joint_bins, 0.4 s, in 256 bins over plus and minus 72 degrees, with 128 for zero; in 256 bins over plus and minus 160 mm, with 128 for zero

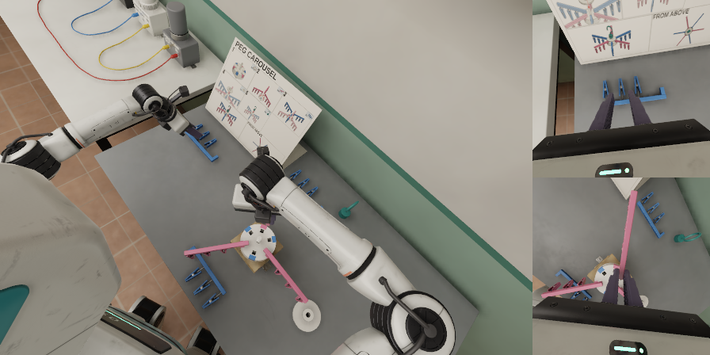R joints 105 33 -95 105 -87 95 54, 461 -149 199, 14 -14 -98, 28 -94 18, 11. L joints 65 30 -59 59 -117 65 -1, 703 232 57, 44 -19 -88, -40 -92 0, 33. Torso joints 355. Base. Camera 209 -156 832, 50 8 -86, 40 -90 14

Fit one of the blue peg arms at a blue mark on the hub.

121 136 130 128 132 120 141 0 128 128 128 128 128 128 128 67 128 128 128 128
